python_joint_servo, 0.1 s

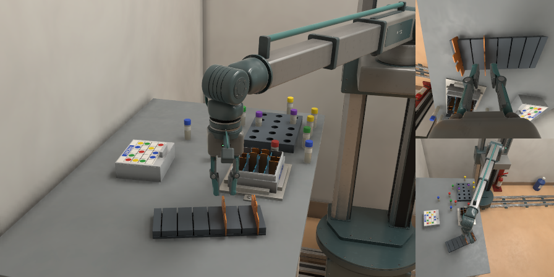R joints 25 92 265 272 0 -93 -42, 950 -426 96, 0 0 -100, 29 -96 0, 22. Torso joints 642. Base. Camera 1866 -237 635, -88 -22 -41, -24 97 0
arm.servo_j([0.442, 1.613, 0.265, 0.272, 0.000, -1.615, -0.741])
arm.gripper.move(0.022)
torso.move(0.642)
base.move(0.000, 0.000, 0.000)

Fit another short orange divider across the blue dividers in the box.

arm.servo_j([0.442, 1.600, 0.265, 0.272, 0.000, -1.602, -0.742])
